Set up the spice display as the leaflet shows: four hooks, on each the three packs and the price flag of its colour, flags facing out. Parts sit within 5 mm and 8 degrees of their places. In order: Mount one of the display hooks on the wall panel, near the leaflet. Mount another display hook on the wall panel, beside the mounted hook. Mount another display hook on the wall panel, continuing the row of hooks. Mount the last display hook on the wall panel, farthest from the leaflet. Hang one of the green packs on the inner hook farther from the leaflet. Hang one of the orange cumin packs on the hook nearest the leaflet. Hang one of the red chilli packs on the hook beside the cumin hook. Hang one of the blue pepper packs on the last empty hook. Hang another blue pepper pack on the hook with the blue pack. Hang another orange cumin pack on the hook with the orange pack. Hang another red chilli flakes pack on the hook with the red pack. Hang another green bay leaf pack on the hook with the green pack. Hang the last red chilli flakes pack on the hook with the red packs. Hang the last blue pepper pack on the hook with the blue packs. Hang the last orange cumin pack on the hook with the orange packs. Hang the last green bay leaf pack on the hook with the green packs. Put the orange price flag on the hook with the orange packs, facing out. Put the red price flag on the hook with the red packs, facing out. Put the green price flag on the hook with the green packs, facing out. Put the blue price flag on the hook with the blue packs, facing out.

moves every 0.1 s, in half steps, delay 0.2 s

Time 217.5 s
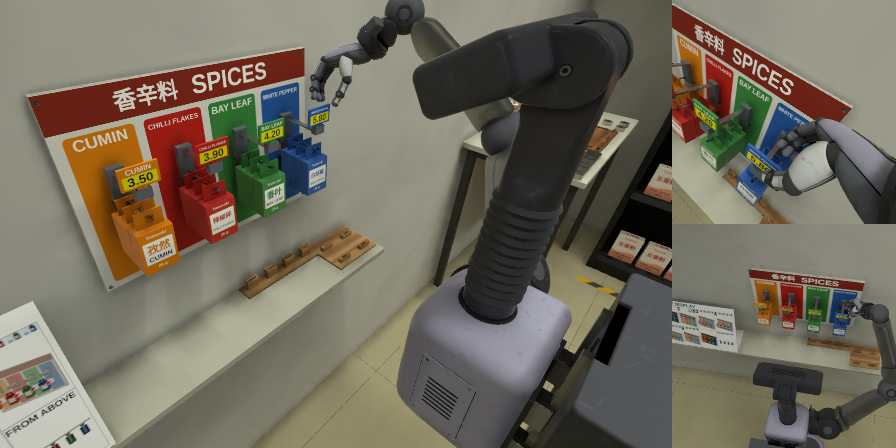C536 R500561446473590465419498558038t513514605i517566605m503564605r490566602e585572431

R607444477
R598450477e539502489
R581460479
R556472486
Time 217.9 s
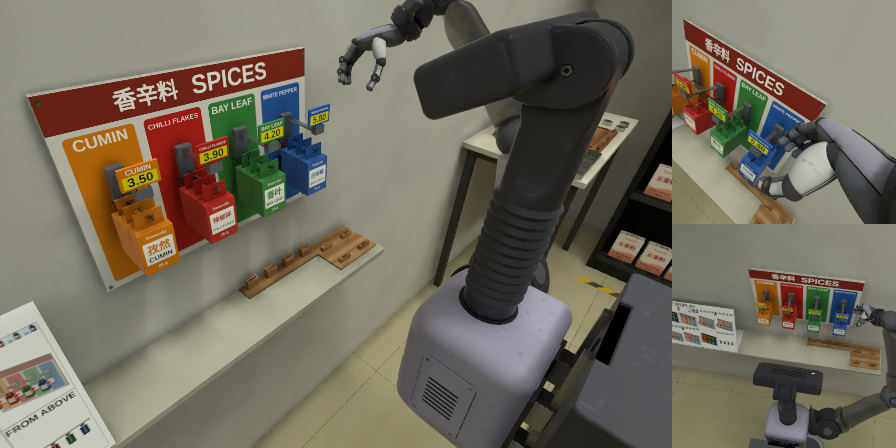C536 R515553444472590465419497558048t513509604i517570605m503570605r490570602e591571428

R531484493
hold
hold
R500498497
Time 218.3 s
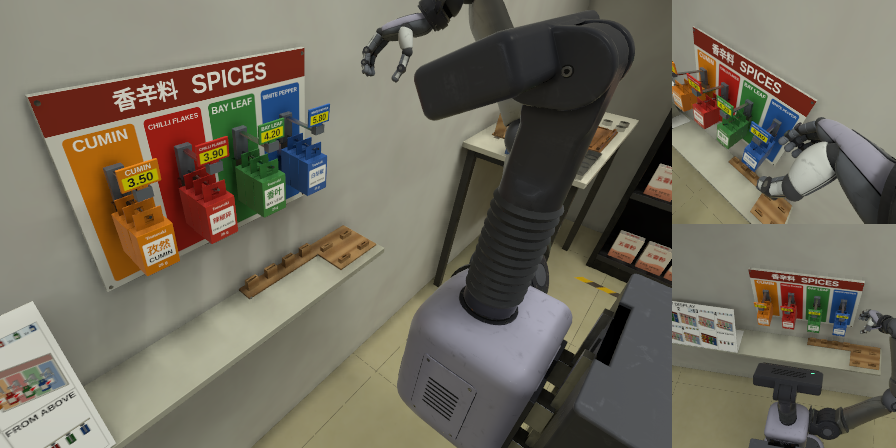C536 R524548442472590465419498558048t513509604i517570605m503570605r490570602e595571427

hold
hold
hold
hold
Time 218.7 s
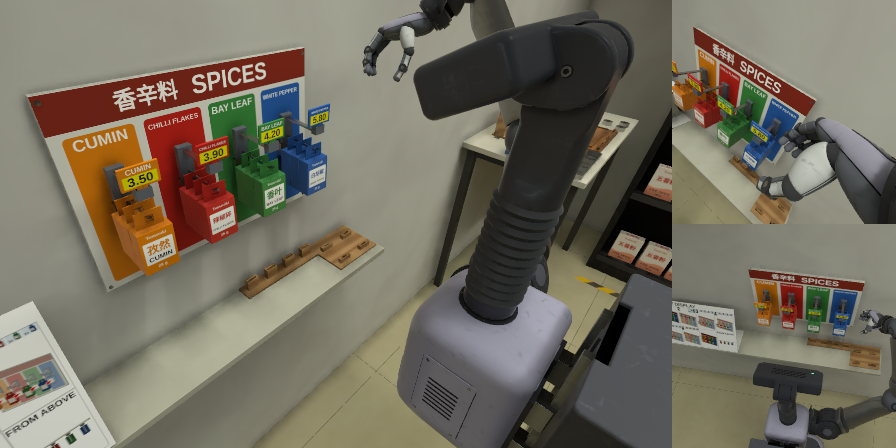C536 R525548442473590465419498558048t513509604i517570605m503570605r490570602e595571427

hold
hold
hold
hold
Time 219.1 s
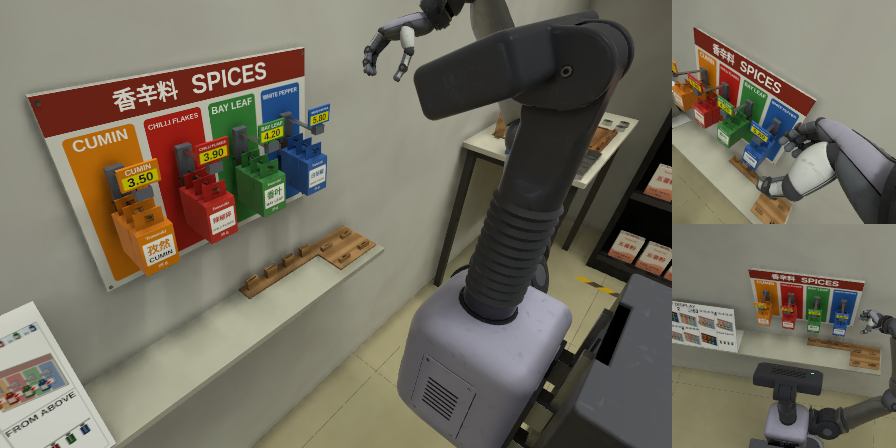C536 R525548442473590465419498558048t513509604i517570605m503570605r490570602e595571427

done
